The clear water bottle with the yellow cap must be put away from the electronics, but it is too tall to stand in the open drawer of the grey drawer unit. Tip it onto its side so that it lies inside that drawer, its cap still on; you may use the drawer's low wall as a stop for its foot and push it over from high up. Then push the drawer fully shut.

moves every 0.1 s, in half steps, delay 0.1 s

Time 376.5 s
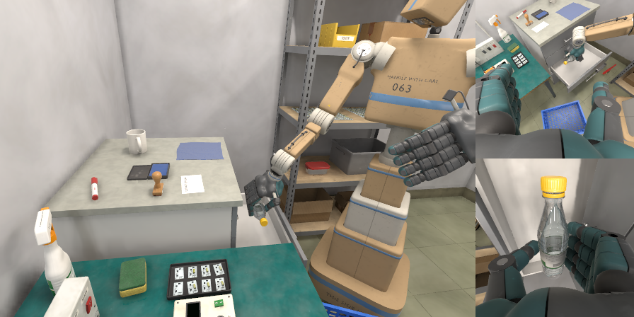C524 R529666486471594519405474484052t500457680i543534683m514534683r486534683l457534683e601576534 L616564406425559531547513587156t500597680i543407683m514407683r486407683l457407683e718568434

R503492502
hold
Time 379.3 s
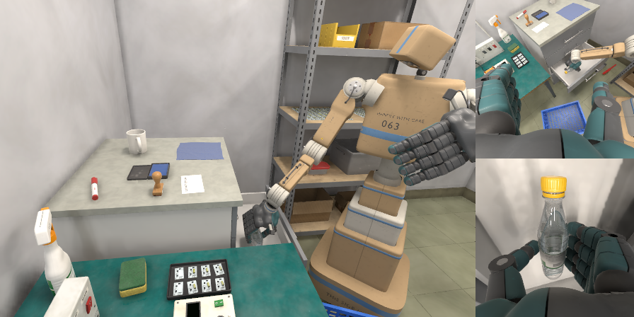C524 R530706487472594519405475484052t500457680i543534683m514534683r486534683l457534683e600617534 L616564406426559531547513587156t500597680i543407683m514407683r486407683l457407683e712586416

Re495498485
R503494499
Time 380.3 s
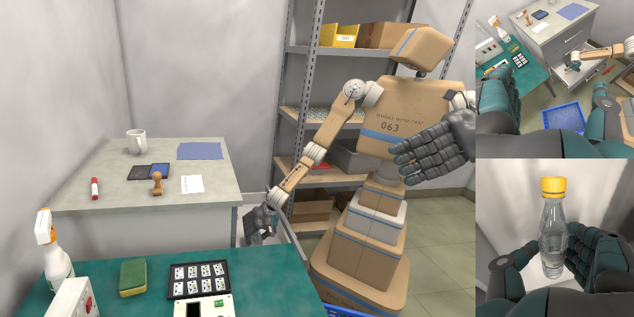C524 R529709487472594519405475484052t500457680i543534683m514534683r486534683l457534683e600618533 L616564406426559531547513587156t500597680i543407683m514407683r486407683l457407683e712586415

R502504501
R503504502
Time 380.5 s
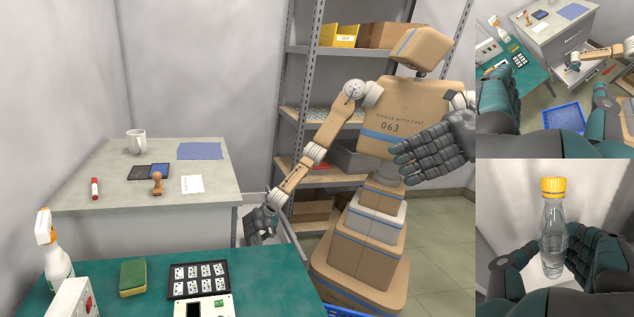C524 R529710487472594519405475484052t500457680i543534683m514534683r486534683l457534683e600618533 L616564406426559531547513587156t500597680i543407683m514407683r486407683l457407683e712586415

R504504500
R503504499
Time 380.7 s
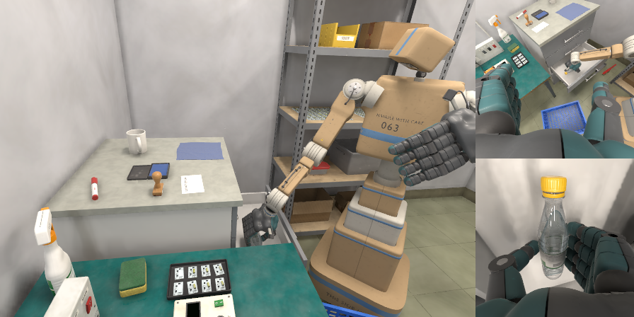C524 R529711487472594519405475484052t500457680i543534683m514534683r486534683l457534683e600617532 L616564406426559531547513587156t500597680i543407683m514407683r486407683l457407683e712586415

R504504500
R505492503
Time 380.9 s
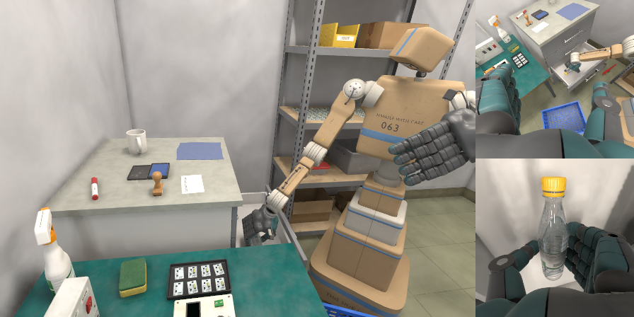C524 R529712486472594520405475484052t500457680i543534683m514534683r486534683l457534683e599617531 L616564406426559531547514587156t500597680i543407683m514407683r486407683l457407683e712586415

hold
hold
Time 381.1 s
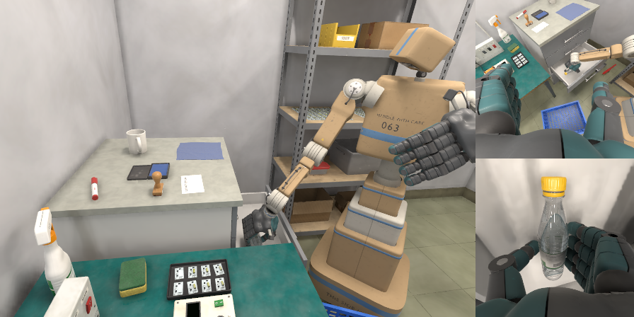C524 R530711486472594520405475484052t500457680i543534683m514534683r486534683l457534683e599617531 L616564406426559531547513587156t500597680i543407683m514407683r486407683l457407683e712586415

hold
hold
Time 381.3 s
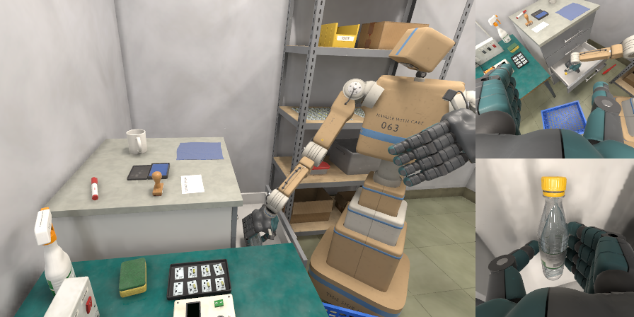C524 R529712487472594520405475484052t500457680i543534683m514534683r486534683l457534683e599617531 L616564406426559531547513587156t500597680i543407683m514407683r486407683l457407683e712586415

hold
R502496501t500508499i500497500m500496500r500496500l500497500
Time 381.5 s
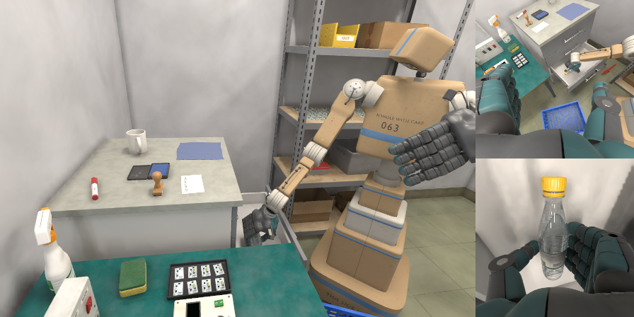C524 R530712487472594520405475484052t500457680i543534683m514534683r486534683l457534683e599617531 L616564406426559531547513587156t500597680i543407683m514407683r486407683l457407683e712586415

Rt500502500i500499500m500499500r500499500l500499500
Rt500499500i500501500m500501500r500501500l500501500
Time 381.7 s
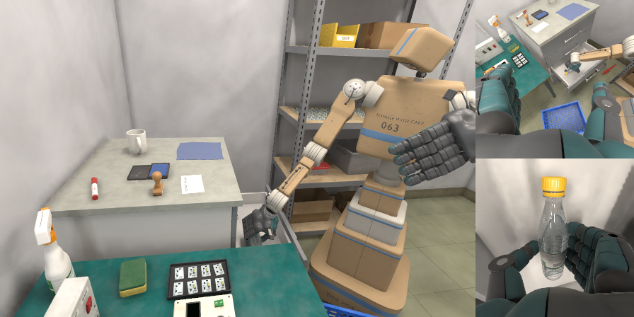C524 R529712486472594520405475484052t500457680i543535683m514535683r486535683l457535683e599617531 L616564406426559531547514587156t500597680i543407683m514407683r486407683l457407683e712586415

Rt500498500i500501500m500501500r500501500l500501500
Rt500498500i500502500m500502500r500502500l500502500
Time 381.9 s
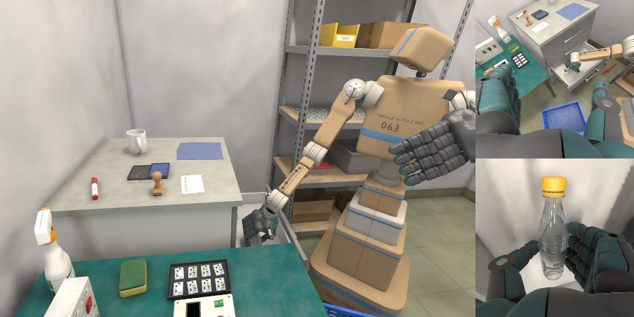C524 R529712486472594520405475484054t500455680i543535683m514535683r486535683l457535683e599617531 L616564406426559531547514587156t500597680i543407683m514407683r486407683l457407683e712586415

Rt500498500i500502500m500502500r500502500l500502500
Rt500494500i500509500m500510500r500510500l500510500
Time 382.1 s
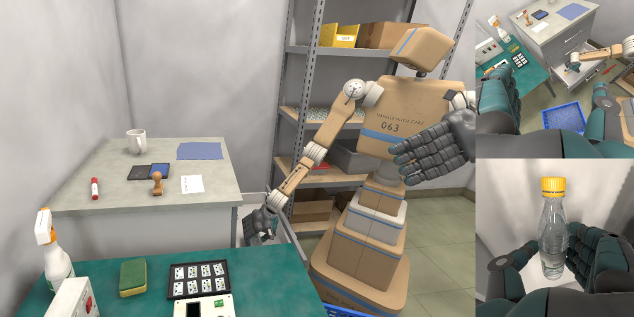C524 R529712486472594520405475484057t500454680i543537683m514537683r486537683l457537683e599617531 L616564406426559531547513587156t500597680i543407683m514407683r486407683l457407683e712586415

Rt500486500i500514500m500515500r500518500l500515500
R503494502t500488500i500513500r500515500
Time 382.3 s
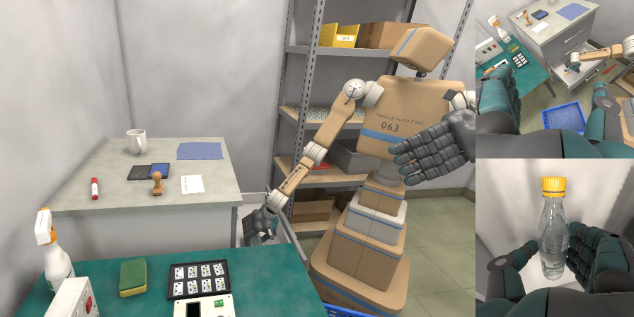C524 R529712487472594520405475484061t500453680i543539683m514539683r486539683l457539683e599617531 L616564406426559531547513587156t500597680i543407683m514407683r486407683l457407683e712586415

Rt500493500r500508500
Rt500499500
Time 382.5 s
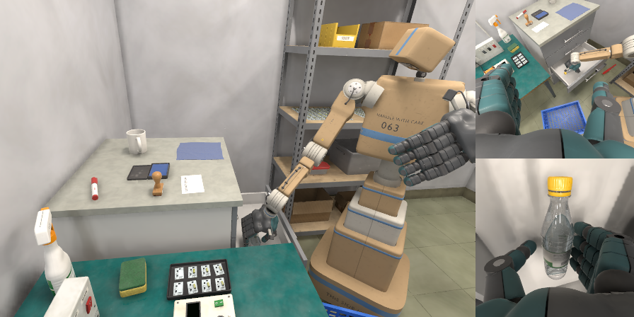C524 R529712487472594519405475484078t500445680i543549684m514549684r486549684l457549684e599617531 L616564406426559531547513587156t500597680i543407683m514407683r486407683l457407683e712586415

hold
R502490501
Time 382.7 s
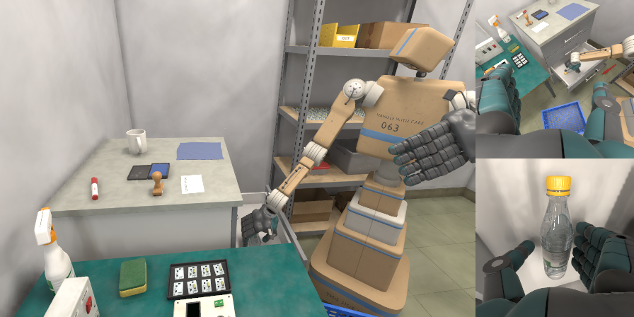C524 R529712487472594519405475484083t500443680i543552683m514552683r486552683l457552683e599617532 L616564406426559531547513587156t500597680i543407683m514407683r486407683l457407683e712586415

R504474500
R506454501
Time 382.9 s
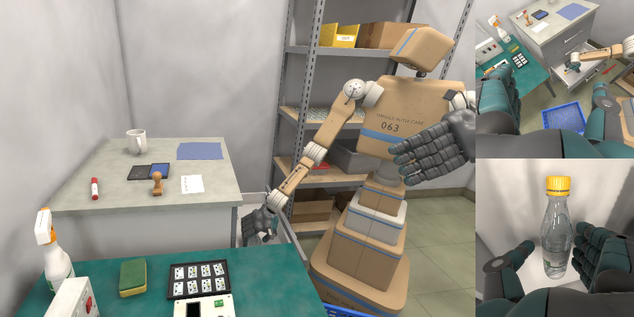C524 R529711487472594519405475484083t500444680i543552683m514552683r486552683l457552683e599617532 L616564406426559531547513587156t500597680i543407683m514407683r486407683l457407683e712586415

R507434504
R508418505502500501500t500504500i500496500m500496500r500496500l500496500
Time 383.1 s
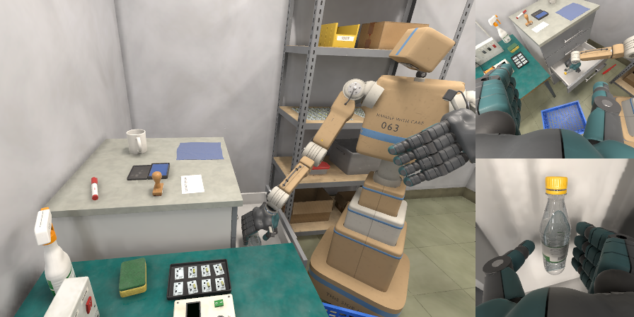C524 R530707486472594519405474484082t500444680i543552683m514552683r486552683l457552683e600619534 L616564406426559531547513587156t500597680i543407683m514407683r486407683l457407683e712586415

R508406505502498504500t500510500i500490500m500490500r500490500l500490500
R514402511503496507500t500512500i500488500m500488500r500488500l500488500
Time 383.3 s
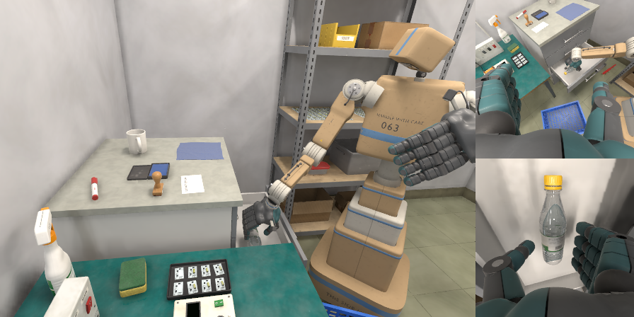C524 R531698487471594519405474484082t500444680i543551683m514551683r486551683l457551683e601620538 L616564406426559531547513587156t500597680i543407683m514407683r486407683l457407683e712586415

R527408529504496509500t500512500i500488500m500488500r500488500l500488500
R539424548503496511500t500512500i500488500m500488500r500488500l500488500
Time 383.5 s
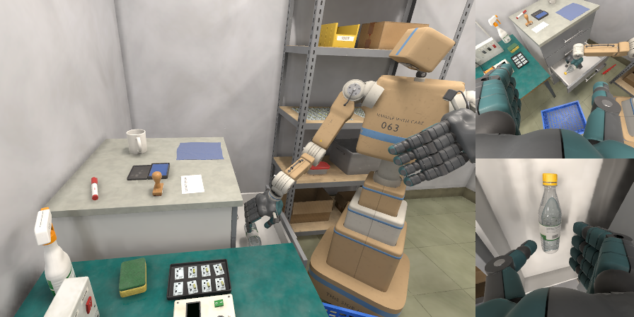C524 R532688488468593519406472482068t500450680i543544684m514544684r486544684l457544684e602622542 L616564406426559531547513587156t500597680i543407683m514407683r486407683l457407683e712586415

R549452566503496511500t500512500i500488500m500488500r500488500l500488500
R556476580504496509500t500512500i500488500m500488500r500488500l500488500
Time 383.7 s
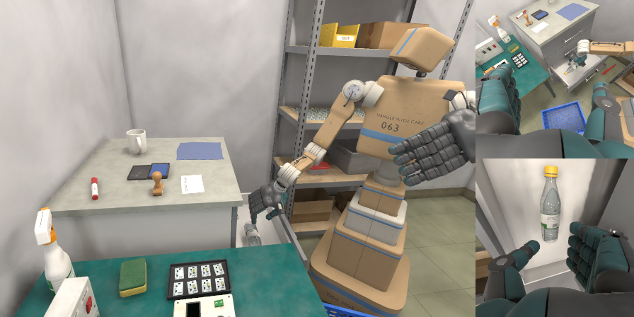C524 R536679492464591518408467480056t500456680i543537684m514537684r486537684l457537684e606625549 L616564406426559531547513587156t500597680i543407683m514407683r486407683l457407683e712586415

R559492586505496510500t500512500i500490500m500490500r500490500l500490500
R559498586504496512500t500512500i500495500m500495500r500495500l500495500
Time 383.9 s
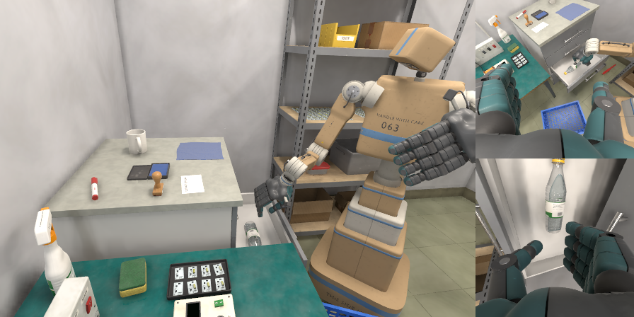C524 R543676503459589518410463478039t500464680i543528684m514528684r486528684l457528684e616630563 L616564406426559531547513587156t500597680i543407683m514407683r486407683l457407683e712586415

R561500587504496512500t500501500i500499500m500499500r500499500l500499500
R559500586503496511500t500504498i500497499m500497499r500497499l500497499
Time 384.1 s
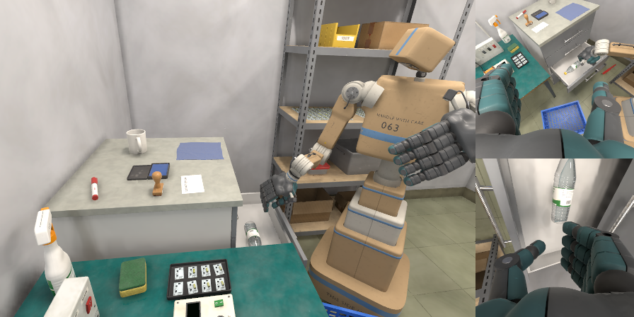C524 R548676510455588518412460476031t500468680i543525684m514525684r486525684l457525684e622631567 L616564406426559531547513587156t500597680i543407683m514407683r486407683l457407683e712586415

R561500587503496511500t500503500i500498500m500498500r500498500l500498500
R559500586504496512500t500504500
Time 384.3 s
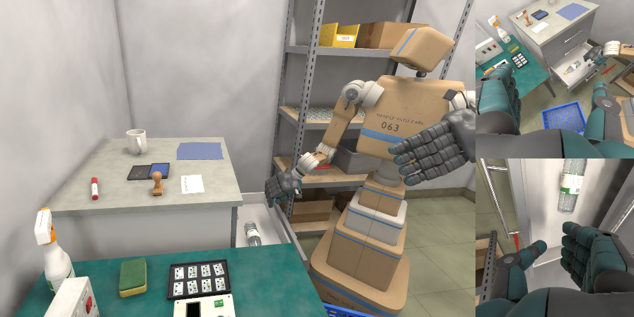C524 R555676519451586517414456474030t500469680i543525683m514525683r486525683l457525683e632633576 L616564406426559531547513587156t500597680i543407683m514407683r486407683l457407683e712586415

R559500586504496512500t500508498i500498499m500498499r500498499l500498499
R560500585503496511500t500499500i500500501m500500501r500500501l500500501
